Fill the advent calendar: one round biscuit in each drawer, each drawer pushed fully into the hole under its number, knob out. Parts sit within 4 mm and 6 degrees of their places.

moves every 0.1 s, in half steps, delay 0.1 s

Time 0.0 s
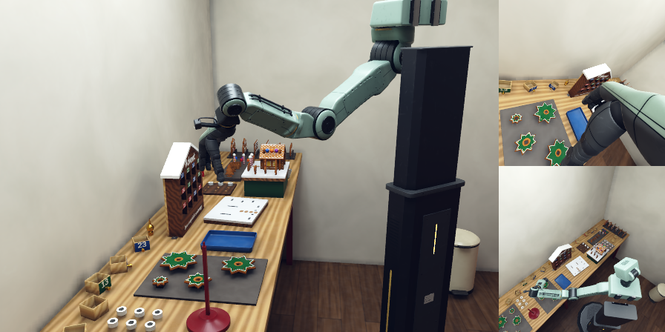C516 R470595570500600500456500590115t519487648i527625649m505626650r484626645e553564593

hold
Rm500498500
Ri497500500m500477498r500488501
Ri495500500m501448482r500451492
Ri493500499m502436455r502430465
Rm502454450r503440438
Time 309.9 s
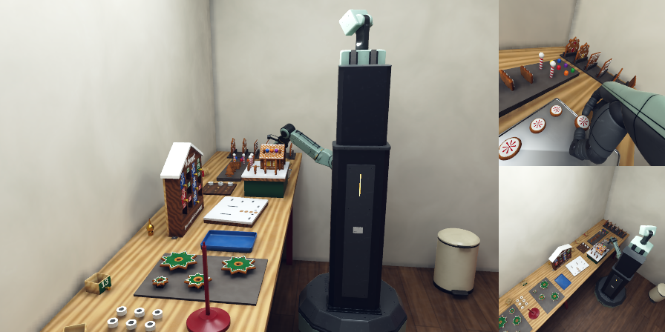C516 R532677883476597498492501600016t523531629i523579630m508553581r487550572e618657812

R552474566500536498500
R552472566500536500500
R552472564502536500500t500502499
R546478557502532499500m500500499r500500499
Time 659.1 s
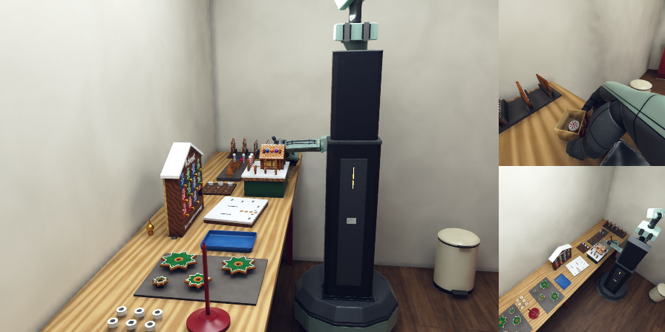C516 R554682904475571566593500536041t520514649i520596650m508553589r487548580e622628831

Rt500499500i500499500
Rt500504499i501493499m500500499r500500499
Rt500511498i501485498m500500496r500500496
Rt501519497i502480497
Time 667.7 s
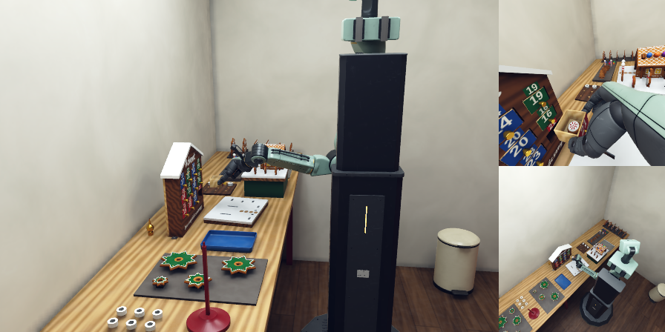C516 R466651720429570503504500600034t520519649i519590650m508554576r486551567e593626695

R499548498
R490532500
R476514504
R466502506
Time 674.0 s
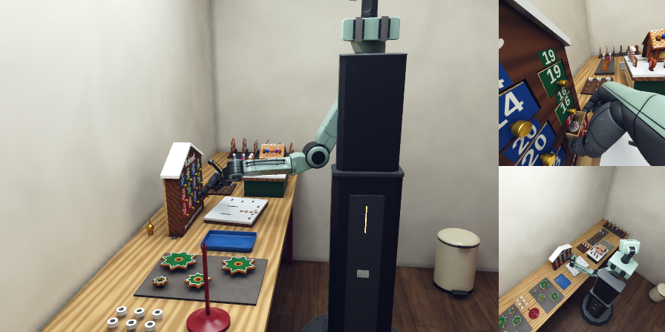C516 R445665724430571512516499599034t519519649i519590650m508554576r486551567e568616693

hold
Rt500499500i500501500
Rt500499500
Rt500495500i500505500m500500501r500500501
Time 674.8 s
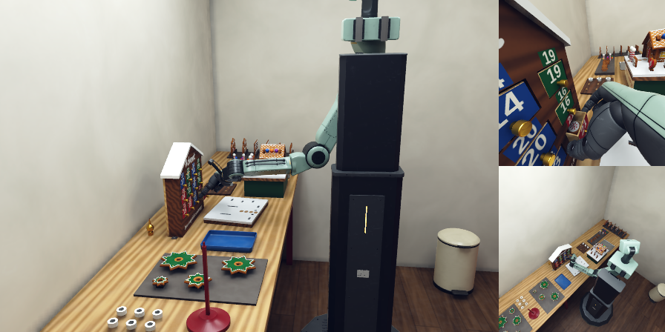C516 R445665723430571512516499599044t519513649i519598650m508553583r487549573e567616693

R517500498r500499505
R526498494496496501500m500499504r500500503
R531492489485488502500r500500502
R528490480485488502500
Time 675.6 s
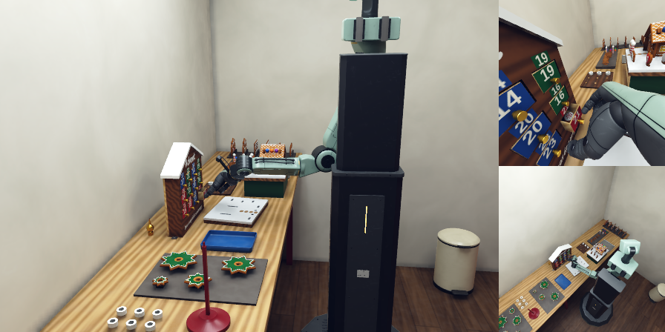C516 R450663716429570501509508599043t519513649i519598650m508552589r487548580e577621693

R477500494
R477498501
R477500503
R479500501
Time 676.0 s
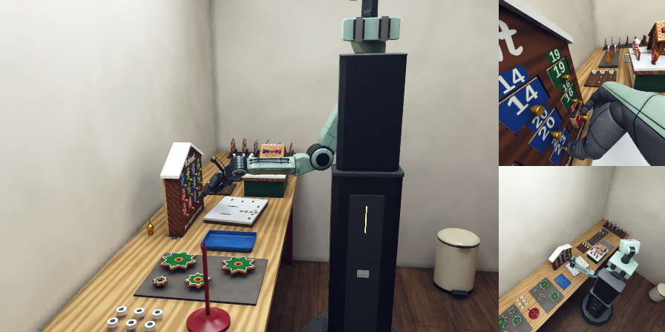C516 R445663715429570501509508599043t519513649i519598650m508552589r487548580e572618692

R485500501
R491498502
R496498501i501500500
Ri502500500
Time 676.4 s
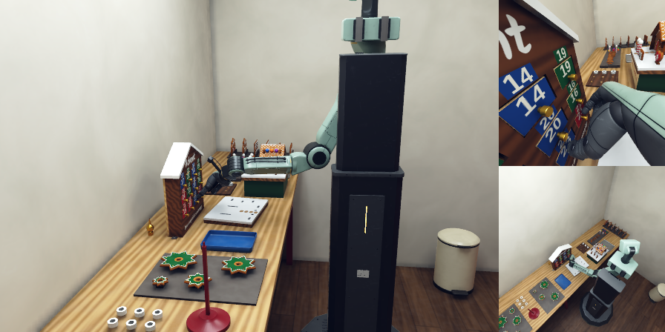C516 R442663715429571501510508599043t519513649i518598650m508552589r487548580e568617692

hold
hold
Ri502500501
hold
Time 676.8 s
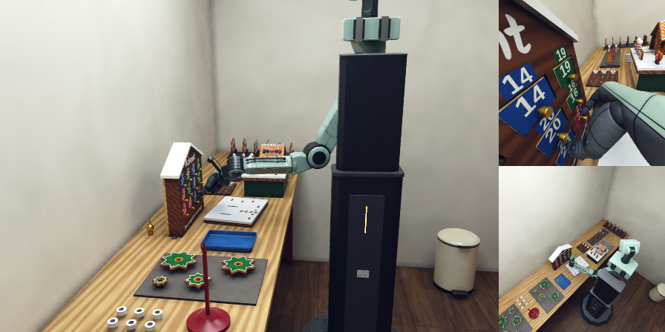C516 R443664715429571502510508599043t519513649i519598650m508552589r487548580e568616692

Ri502500501
R498498500
R507498498i502501500
R520500495i502501500
R537500493
R548494497t500498500i499502500
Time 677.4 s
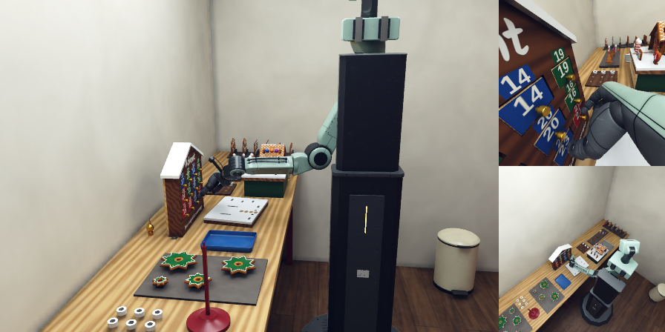C516 R444663714429571501510508599043t519513649i521599650m508552589r487548580e570618692

R543478510502504499500t501494500i499506500
R534464523503508495500t501491500i499509500
R532460530504512493500t500489500i499510500
R542464537504514493500t500489500i500511500
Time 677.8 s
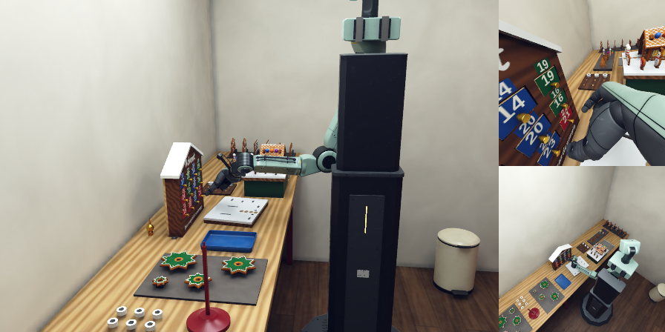C516 R454659716430572504512506599051t520508649i520604650m508552589r487548580e578621693

R564472540504516491500t500489500i500511500
R585480541506518491500t500489500i500509500
R594486537506518491500t500490499i500509498
R596494536504516491500t500493499
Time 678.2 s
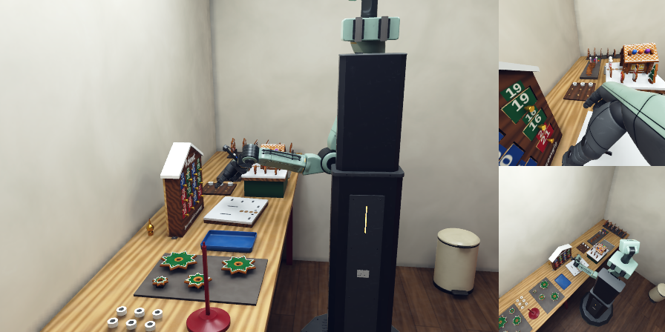C516 R468653725436576514524502597073t520494649i519619650m508552589r487548580e585624694

R597498534504516491500
R595500532504516491500
R597500532502516490500
R599500533502516490500
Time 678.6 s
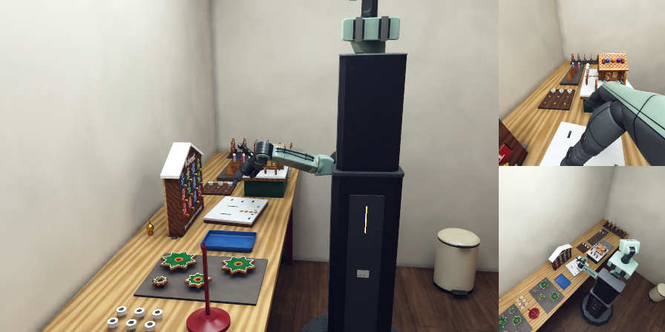C516 R490652733443579523535497594082t520487648i519625648m508552589r487548580e599627696

R598502530502516490500
R598502530502516490500
R598500530502514490500
R598500528502514490500
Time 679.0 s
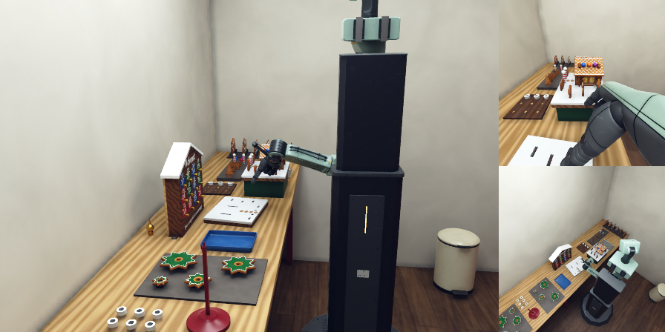C516 R512652740452582530545494589082t520487647i519625648m508552589r487548580e613629697

R598502528502516490500
R599506526502514490500
R595518525502512490500
R591534522502512492500
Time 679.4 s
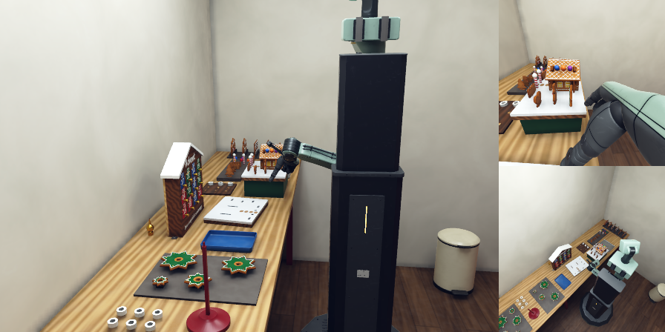C516 R535652747461585536553489584082t520487647i519625648m508552589r487548580e628628697

R585550521502512492500
R578562517501512494500
R571572513499510494500
R565578512499508494500
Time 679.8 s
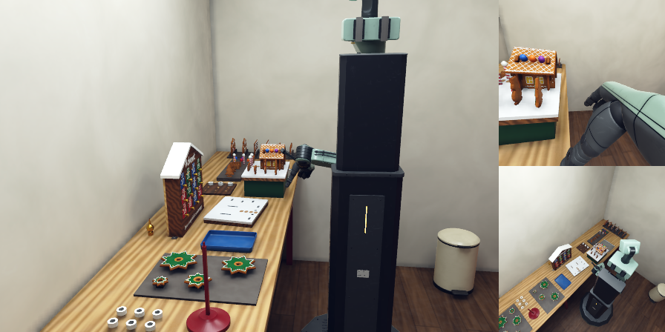C516 R554663751469586539560486579082t520487647i519625648m508552589r487548580e642625695

R561582513501506496500
R555584509501506496500
R553586509499506496500
R551588509499506496500
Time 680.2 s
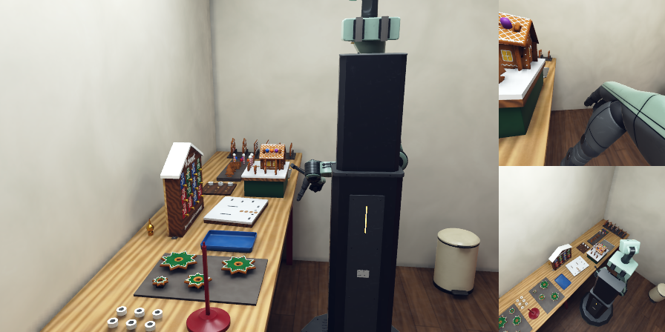C516 R568681754474587541564484575082t520487647i519625648m508552589r487548580e650623692

R548590506
R546590505500504498500
R546592505499504496500
R542592506499504496500
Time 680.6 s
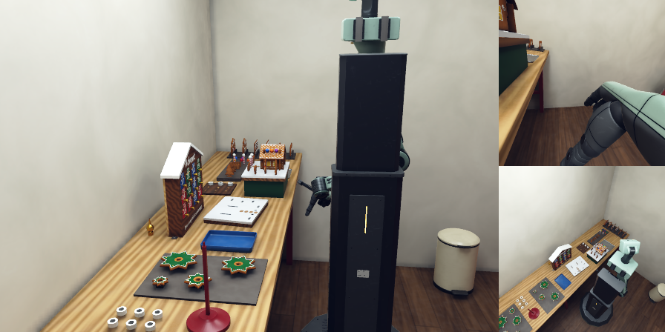C516 R580702756477588542566482573082t520487647i519625648m508552589r487548580e651622690

R540592506499504498500
R536588505499504498500
R530570503
R522552501500502498500
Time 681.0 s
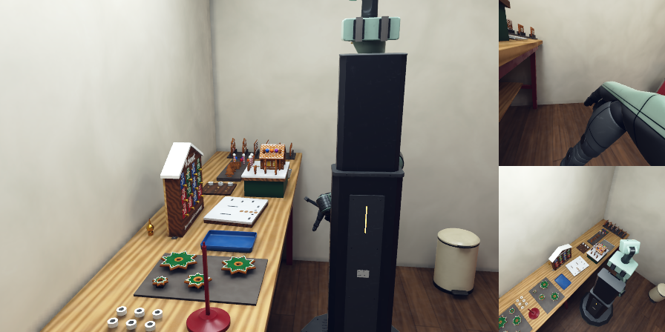C516 R589723757480588542568481571082t520487647i519625648m508552589r487548580e645624688

R518546500
R514540501498502500500
R510522500
hold
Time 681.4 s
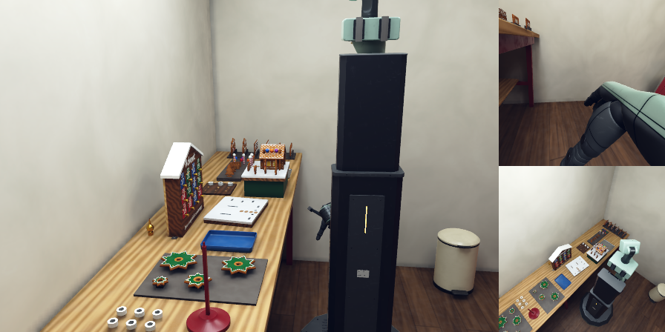C516 R593734758481589542568481571082t520487647i519625648m508552589r487548580e638626689

hold
hold
R500500500
hold
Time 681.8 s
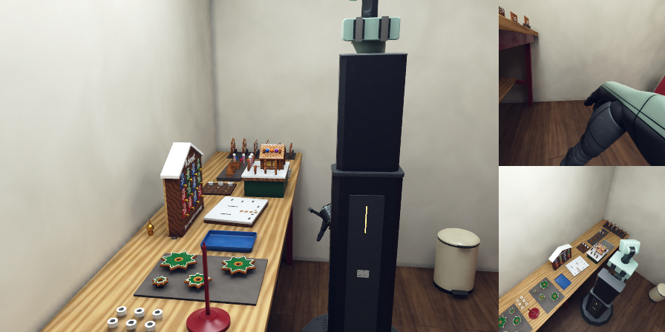C516 R594735758481589542568481570082t520487647i519625648m508552589r487548580e638626689

hold
hold
hold
hold
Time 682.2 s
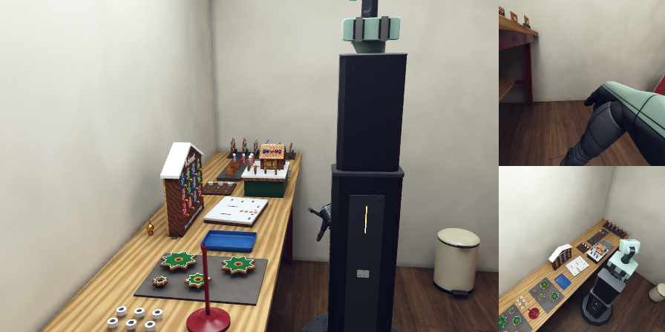C516 R594735758482589542568481570082t520487647i519625648m508552589r487548580e638626689

hold
hold
hold
hold
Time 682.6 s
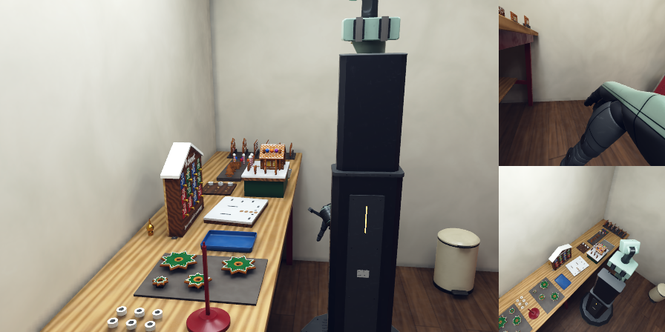C516 R594735758482589542568481570082t520487647i519625648m508552589r487548580e638626689

done
